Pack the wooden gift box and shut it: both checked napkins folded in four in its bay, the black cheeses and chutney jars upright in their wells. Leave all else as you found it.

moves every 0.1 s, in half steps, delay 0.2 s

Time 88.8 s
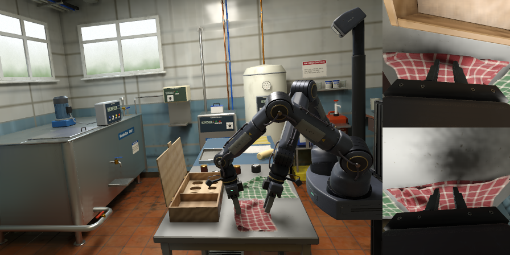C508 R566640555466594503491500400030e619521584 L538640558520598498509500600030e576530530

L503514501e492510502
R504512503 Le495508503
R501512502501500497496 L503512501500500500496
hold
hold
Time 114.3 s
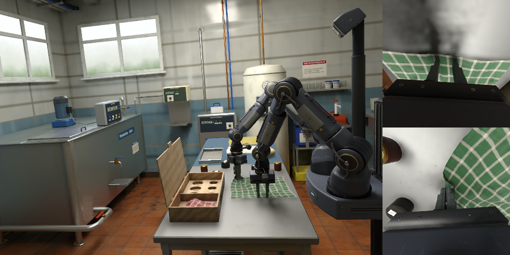C508 R553638664500600499558499419002e608525670 L573642601503598521401500516029e594517556

hold
hold
R502498499501500502511
R500496500501500502523
R499496503
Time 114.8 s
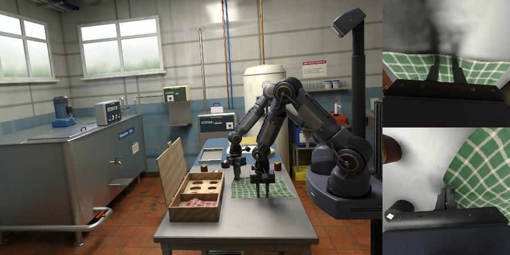C508 R552640664500600500558500419002e608526670 L573642601503598521401500516029e594517556

R496496504
R488498517
R480496531
R476490537500496500500
R478480531500490500500
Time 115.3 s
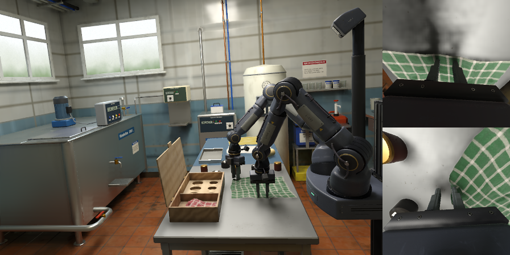C508 R549639668499600500558500419025e607527672 L573642601503598521401500516029e594517556

R492458520500482500500
R508444507502474499500
R524454494502468499500
R538478487500466500503
R554492484500466500500
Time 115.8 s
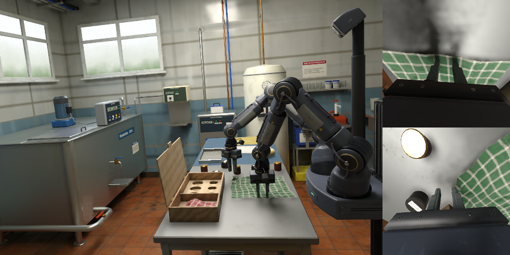C508 R548630673500600500572500431025e612525674 L573642601503598521401500516029e594517556

R567496482500466500500 L503504496
R571496480500464500500 L503486496e511492499
R572496479500464500500 L504466498e526480498
R572494479500466500500 L502454499489500501500e545474513
R574494478500466500500 L502454499478500505500e556476535
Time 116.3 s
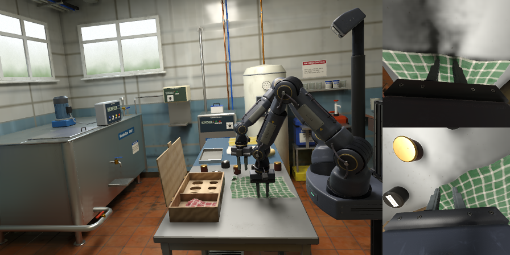C508 R565629669500600500591500458028e623517674 L573639601504598521401500516029e597515556

R574496478500466500500 L500452500471500506500e561482545
R568498479500468500503 L500454500471500506500
R543498487499480498500 L501470497481500503500
R515498495
hold
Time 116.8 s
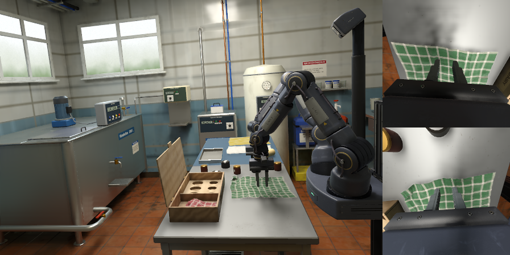C508 R582628664500600500599500484031e634512673 L573628601500600500401500516029e610510565

R501500497500500500500
hold
hold
hold
hold
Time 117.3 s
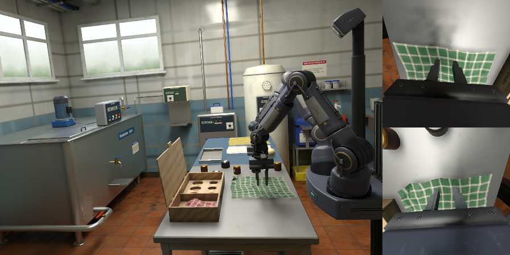C508 R582628664500600500599500484031e634512674 L573628601500600500401500516029e610510565

R494524496500496500500 L504524498500496500500
R488548495500490500500 L504548498500490500500
R486556494500488500500 L504558498500488500500
R489546496501490502500e461530515 L504548498501490502500
R496534496e472524512 L505534497
R500524496 L504524498
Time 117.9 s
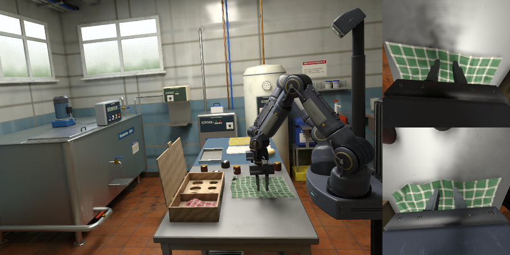C508 R579638664500600500600500491031e625518677 L573638601501600500400501509029e606515570

R501520497 L502522499500500500500
R501518497 L501518497
L501512497
R502512499500500500497
R502512499500500500490
